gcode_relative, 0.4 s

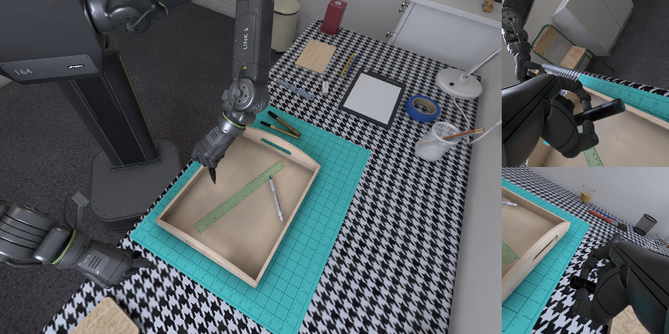R 607 149 91, -15 27 -95, 74 67 7, 4, tips 13 26 91, 20 47 92, 5 38 53, -9 36 47, -18 35 43. L 414 336 105, 9 -2 -100, -32 95 -5, 3, tips 14 -27 90, 21 -48 91, 5 -38 53, -9 -36 47, -18 -35 43. Camera 785 307 665, -51 19 -84, 26 96 6

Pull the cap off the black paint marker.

T1 G91 G1 X1.7 Y-4.8 Z-38.4 A-1.4 B1.8 C-15.1 S0.0
T1 M100 (thumb) 1.7 -0.3 -0.5
T2 G91 G1 X-15.9 Y35.9 Z0.4 A-1.2 B2.2 C16.2 S0.0
T2 M100 (thumb) 0.9 -0.4 0.1
T2 M100 (index) -0.3 -2.1 1.3
